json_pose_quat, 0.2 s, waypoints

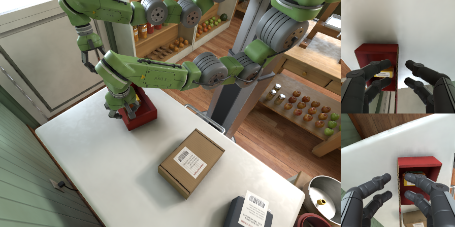R 673 -127 1081, -5 26 -97, -99 -14 2, 24, tips 19 -20 147, 18 20 147, -18 20 146, -18 -20 147. L 635 142 1082, 2 -26 -97, 99 14 -2, 25, tips 18 20 147, 18 -21 146, -18 -21 146, -18 20 147. Base. Camera 655 572 1623, -27 -52 -81, -92 39 5
{"right": {"position": [0.673, -0.127, 1.081], "rotation": [0.080, -0.747, 0.651, 0.105], "gripper": 0.024, "thumb": [0.019, -0.020, 0.147], "index": [0.018, 0.020, 0.147], "middle": [-0.018, 0.020, 0.146], "ring": [-0.018, -0.020, 0.147]}, "left": {"position": [0.635, 0.142, 1.082], "rotation": [0.094, 0.651, 0.748, -0.092], "gripper": 0.025, "thumb": [0.018, 0.020, 0.147], "index": [0.018, -0.021, 0.146], "middle": [-0.018, -0.021, 0.146], "ring": [-0.018, 0.020, 0.147]}, "base": [0.000, 0.000, 0.000]}

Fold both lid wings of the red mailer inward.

{"right": {"position": [0.670, -0.127, 1.082], "thumb": [0.019, -0.020, 0.146], "index": [0.018, 0.020, 0.146], "middle": [-0.018, 0.020, 0.147]}, "left": {"position": [0.633, 0.142, 1.083], "rotation": [0.094, 0.651, 0.748, -0.093], "gripper": 0.024, "index": [0.018, -0.020, 0.146], "ring": [-0.018, 0.020, 0.146]}}
